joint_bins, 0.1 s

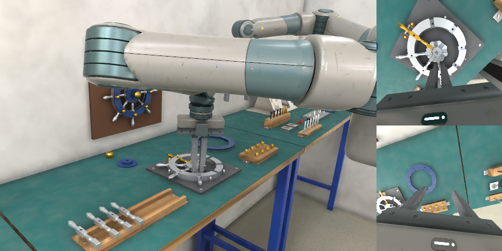R joints 111 35 -107 101 -74 82 -96, 607 -177 958, 0 0 -100, -36 -93 0, 87. L joints 94 45 -107 127 83 -77 41, 476 199 806, 0 0 -100, -67 -74 0, 9. Torso joints 618. Base. Camera -37 809 1186, 65 -71 -29, -73 -68 4

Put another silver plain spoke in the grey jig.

128 128 128 128 128 128 128 173 128 127 128 127 129 128 128 38 128 128 128 128
